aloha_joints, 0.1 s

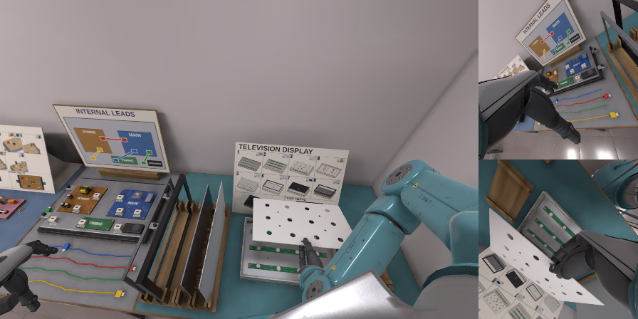R joints 53 45 -130 135 -6 -104 -40, 246 -285 182, 87 -43 -23, -20 10 -97, 0, tips 15 40 124, 23 51 125, 7 51 125. L joints -10 43 4 127 32 -74 23, 375 347 246, 0 0 -100, -100 0 0, 96, tips 15 12 123, 21 -106 124, 4 -106 125. Torso joints 511. Base. Head -20 45. Camera 96 -28 751, 67 -25 -70, -35 -94 0
[-0.174, 0.754, 0.074, 2.219, 0.559, -1.295, 0.395, 1.00, 0.015, 0.012, 0.123, 0.021, -0.106, 0.124, 0.004, -0.106, 0.125, 0.920, 0.792, -2.267, 2.351, -0.111, -1.812, -0.703, 0.00, 0.015, 0.040, 0.124, 0.023, 0.051, 0.125, 0.007, 0.051, 0.125, 0.511, 0.000, 0.000, 0.000, -0.352, 0.781]

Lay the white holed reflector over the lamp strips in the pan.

[-0.175, 0.754, 0.075, 2.220, 0.560, -1.296, 0.395, 1.00, 0.015, 0.012, 0.123, 0.021, -0.106, 0.124, 0.004, -0.106, 0.125, 0.869, 0.782, -2.217, 2.323, -0.097, -1.781, -0.723, 0.00, 0.017, 0.058, 0.117, 0.021, 0.042, 0.121, 0.005, 0.042, 0.120, 0.510, 0.000, 0.000, 0.000, -0.351, 0.781]
